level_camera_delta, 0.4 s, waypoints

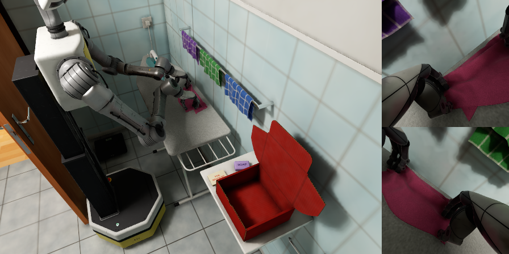R -60 963 1165, 3 100 1, 92 -3 39, 35, tips 15 26 133, 25 75 135, 7 79 135, -11 77 132. L -108 964 1374, 4 100 2, -95 4 -32, 32, tips 15 -28 133, 24 -75 135, 7 -78 135, -11 -77 132. Base. Camera 999, -4 70 71, 100 6 0

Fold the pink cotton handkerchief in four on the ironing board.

R504504501501500499483t500510499i500496500m500495500r500496500 L504505501500500499485t500491499i500505499m500504500r500503500 B500500500
